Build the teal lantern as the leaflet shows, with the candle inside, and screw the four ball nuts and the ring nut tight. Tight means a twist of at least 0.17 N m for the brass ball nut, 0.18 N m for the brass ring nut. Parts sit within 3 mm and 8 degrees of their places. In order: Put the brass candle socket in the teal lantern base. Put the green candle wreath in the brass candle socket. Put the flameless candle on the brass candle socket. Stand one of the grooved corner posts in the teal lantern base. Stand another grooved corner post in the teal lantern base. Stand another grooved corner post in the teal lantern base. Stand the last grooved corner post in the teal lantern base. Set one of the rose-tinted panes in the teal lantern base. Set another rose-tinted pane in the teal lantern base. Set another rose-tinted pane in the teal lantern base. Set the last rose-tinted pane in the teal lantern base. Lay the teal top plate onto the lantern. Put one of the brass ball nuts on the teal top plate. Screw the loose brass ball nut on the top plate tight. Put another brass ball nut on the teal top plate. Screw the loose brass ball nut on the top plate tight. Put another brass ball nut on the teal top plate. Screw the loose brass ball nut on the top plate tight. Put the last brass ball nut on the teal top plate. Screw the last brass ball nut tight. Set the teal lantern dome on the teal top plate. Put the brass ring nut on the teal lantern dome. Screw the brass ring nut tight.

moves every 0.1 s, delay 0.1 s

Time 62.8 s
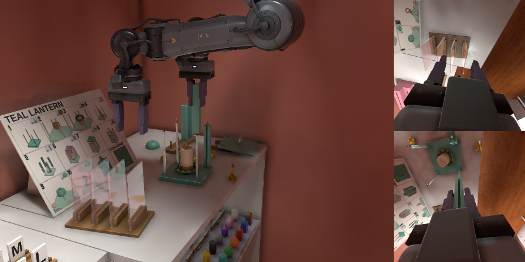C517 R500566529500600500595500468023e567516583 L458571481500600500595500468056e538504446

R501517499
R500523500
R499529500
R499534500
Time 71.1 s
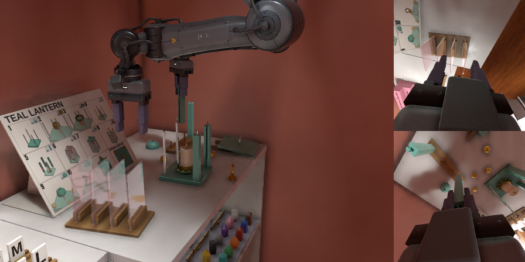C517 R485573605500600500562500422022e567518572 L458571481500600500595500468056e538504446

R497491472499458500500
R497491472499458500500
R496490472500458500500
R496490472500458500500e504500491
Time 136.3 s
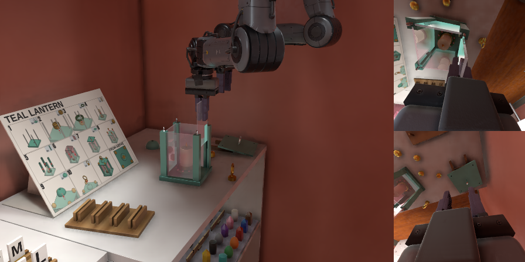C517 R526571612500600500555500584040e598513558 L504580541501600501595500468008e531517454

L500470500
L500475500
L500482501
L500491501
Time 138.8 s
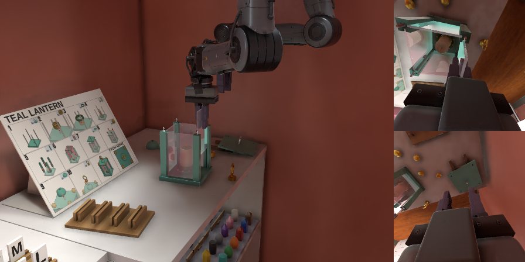C517 R526571612500600500555500584040e598513558 L504589541501600500595499468008e530517456

L499530500
L499524500
L499517500
L500511501e503500505
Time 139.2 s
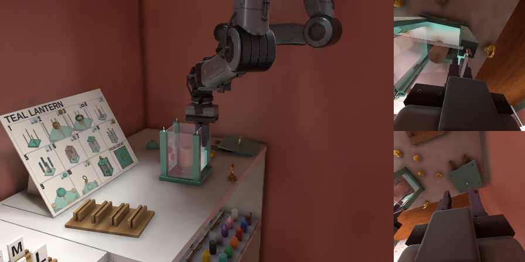C517 R526571612500600500555500584040e598513558 L504603541500600500595500468008e527518459

L500505501
hold
hold
L500505501500500500516
hold
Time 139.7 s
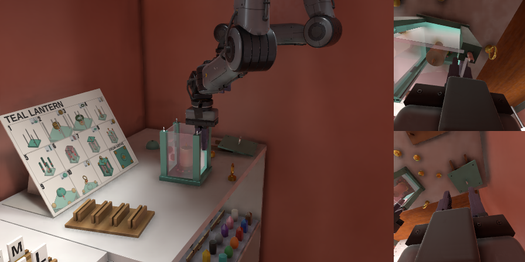C517 R526572612500600500555500584040e598513558 L504605541500600500595500468008e528518460

hold
hold
hold
hold
L500499499
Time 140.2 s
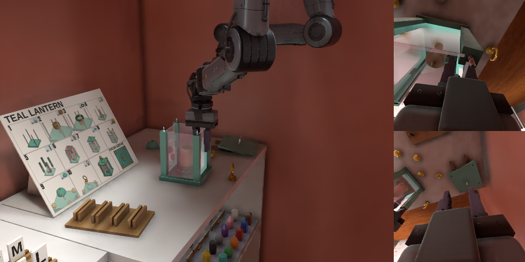C517 R526571612500600500555500584040e598513558 L504606542500600501595500468024e528518461

hold
hold
hold
R503506500500499500496 L500492500
R506514499500497500500 L500482500
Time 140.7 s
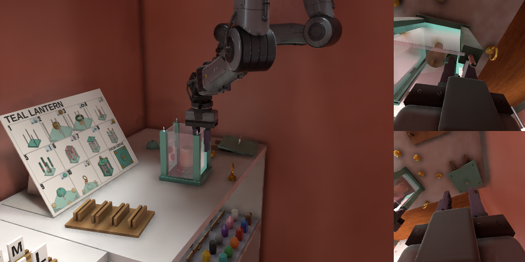C517 R526571612500600500555500584040e598513558 L504606541500600500595500468024e528518460

R511526499500494500500 L500467500
R517536499500491500506 L500453499500499500500
R521543499500490500500 L499447494499496500500
R521547498500489500500 L496450486499490500500
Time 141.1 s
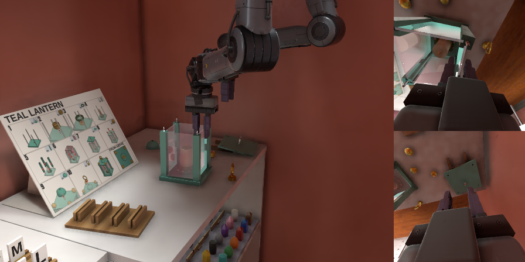C517 R531582612501600500547500588036e602512559 L504591541500600501595500469024e529517456

R520545498500489501500 L491466469500478500500
R518539498500491501500 L487484451500466500500
R513529498500493500500 L485494442499461500500
R508517500500496500500 L483496442499459500500
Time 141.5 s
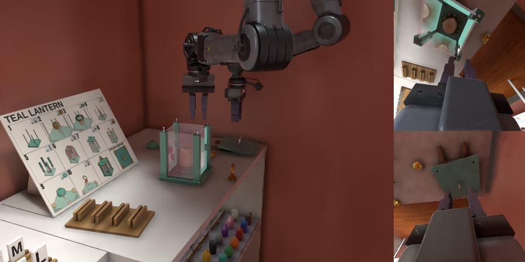C517 R540602611500600500532500595036e607511565 L500576528500600501600500500024e535515444

R504507501 L483496442500459500500
L484497442500459500500
L483497442499459500500
L482496442499459500500
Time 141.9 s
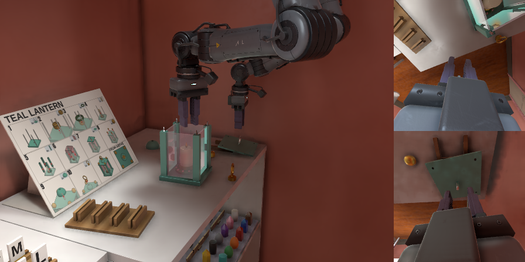C517 R542607611500600500529500596036e608511567 L494574505500600501585499552024e552508435

L484497444499461501500
R500500500 L487498449499464501500
L490498461499473500500
L493499476499484500500
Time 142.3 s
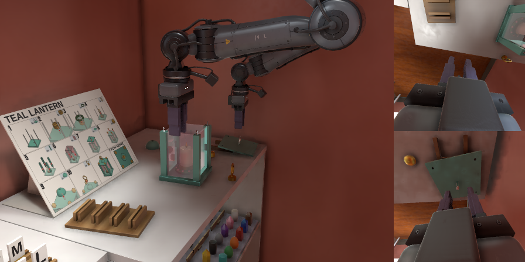C517 R542607611500600500529500596036e608511567 L487572478500600501535499594024e570504448

L496500488499492500500
hold
L500501499
hold
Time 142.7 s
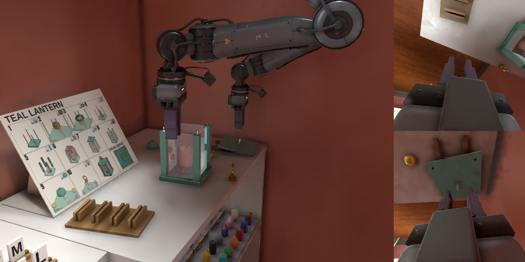C517 R542607611500600500529500596036e608511567 L485572472500600500520500598024e571504453

R500500499501500501500
R502502498503500505500
R505505496504500509500
R505514495505500510500
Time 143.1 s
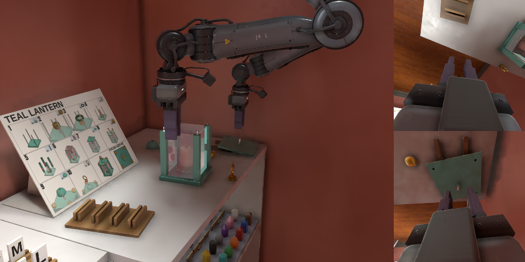C517 R542607611497600502529499596036e611510567 L485572472500600500520500598024e571504453

R502523496505500510500
R498528499503500507500
R496529501
R495522502501500501500
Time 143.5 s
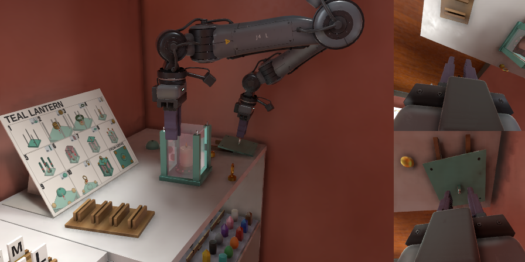C517 R543616609484598508529497596036e614508567 L485572471500600500520500598024e571504453

R497514501501500500464
R499507500
R499502500
hold
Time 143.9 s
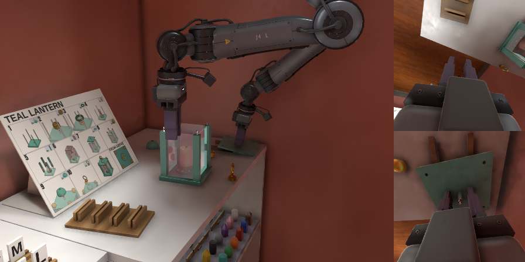C517 R542623610483598509529497596036e610511570 L485572471500600500520500598024e571504453

hold
hold
R500501500
hold
hold
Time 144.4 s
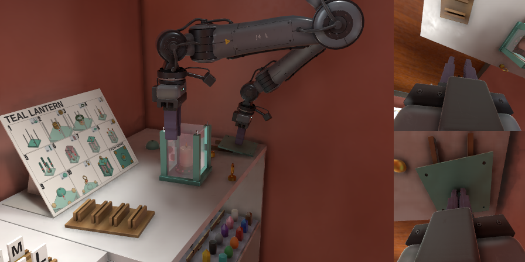C517 R542624610483598508529497596007e610511570 L485572472500600500520500598024e571504453

R501493499498500496500
R501484497496500491500
R495472492495500489500
R489462484494500489500
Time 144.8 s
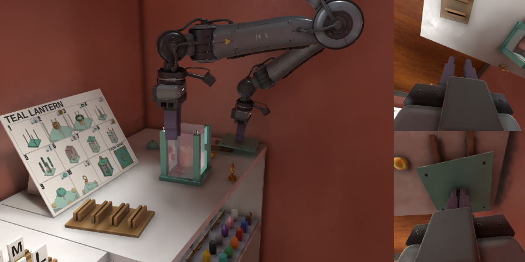C517 R542619609492600505529498596007e610511570 L485572472500600500520500598024e571504453

R481457477496501493500
R475456473
R473456470
R473457470
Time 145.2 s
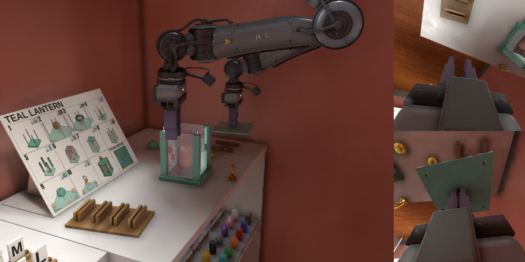C517 R533600598500600500530500595007e610510566 L485572471500600500520500598024e571504453

R472460469500501500500
R470464467
R466471464
R463480460
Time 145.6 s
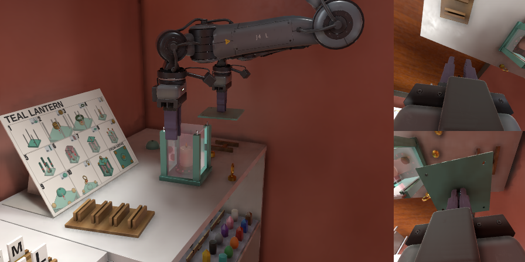C517 R521583583500600501531499595007e610511574 L485572472500600500520500598024e571504453

R461490458500501500500
R461496457
R463499459
R466499462
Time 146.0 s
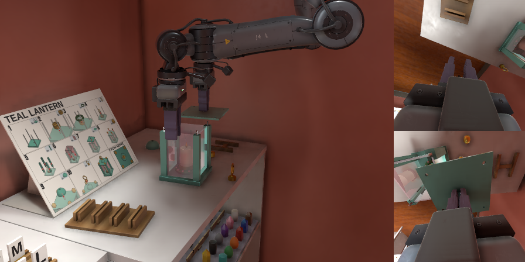C517 R504579564500600501532499595007e594516582 L485572472500600500520500598024e571504453

R475499473
R484499484499501500500
R494500493
R498500498
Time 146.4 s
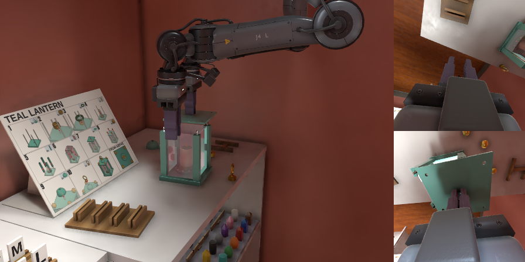C517 R494579554501600500533499594007e581518580 L485572472500600500520500598024e571504453

R500499500
hold
hold
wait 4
R497500493
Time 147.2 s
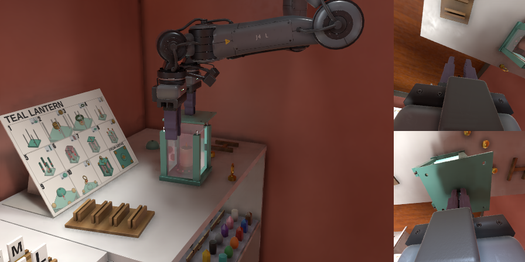C517 R494579554500600500533500594007e580518579 L485572472500600500520500598024e571504453

R494500486
R491499482
R492499484499499501500
R496499491
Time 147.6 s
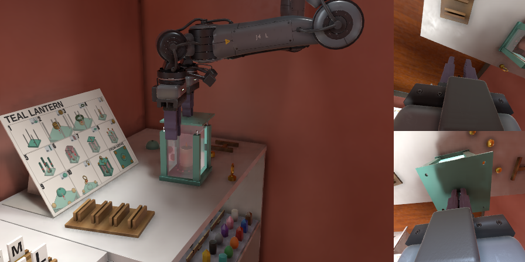C517 R492579548500600500533500594007e577518578 L485572472500600500520500598024e571504453

R500501497500500500500
R500504500
R499508500
R500510500
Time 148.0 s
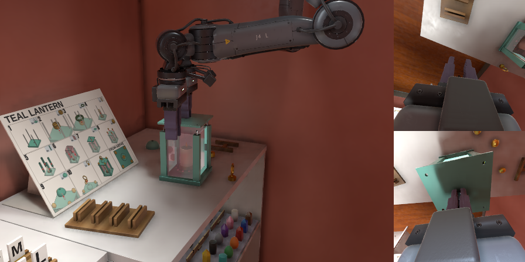C517 R491579546500600500532500595007e575518577 L485572472500600500520500598024e571504453

R501511500
R500511500
R500510500
R500505500
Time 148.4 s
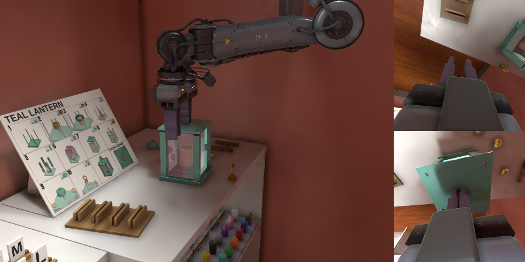C517 R491585546500600500532500595007e575518576 L485572472500600500520500598024e571504453

hold
hold
R500502500500500500523
hold
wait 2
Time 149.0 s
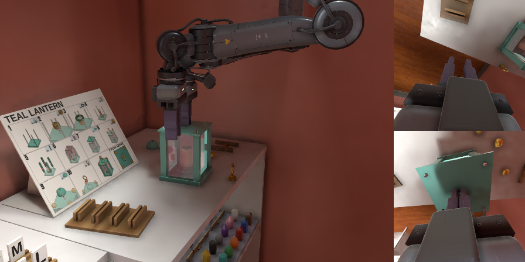C517 R491586546500600500532500595007e575518576 L485572472500600500520500598024e571504453

hold
hold
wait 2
R500492500
R500482501500499500512
